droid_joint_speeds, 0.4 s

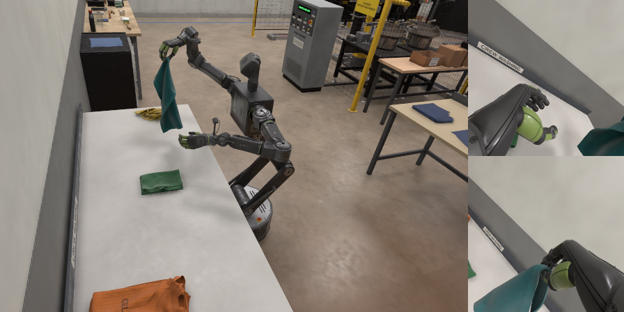R joints 118 35 -57 87 76 -82 31, 514 -122 1385, 46 21 -86, 79 34 50, 0, tips 14 43 122, 21 58 125, 4 59 125, -12 54 122, -28 56 109. L joints 78 87 -78 124 70 -14 101, 486 230 1102, 32 -91 -27, -94 -34 1, 45, tips 15 -17 124, 21 -77 125, 4 -77 125, -13 -78 122, -28 -79 110. Torso joints 385. Base. Camera 802 1637 2001, -32 -75 -58, -94 34 8

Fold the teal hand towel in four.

[-0.11, -0.03, 0.21, -0.23, 0.39, 0.11, -0.57, 1.00, 0.000, 0.000, 0.000, 0.000, 0.000, 0.000, 0.000, 0.000, 0.000, 0.000, 0.000, 0.000, 0.000, 0.000, 0.000, -0.17, -0.12, -0.08, -0.06, -0.18, 0.29, 0.09, 0.53, 0.000, 0.000, 0.000, 0.000, 0.000, 0.000, 0.000, 0.000, 0.000, 0.000, 0.000, 0.000, 0.000, 0.000, 0.000, 0.000, 0.000, 0.000, 0.000]
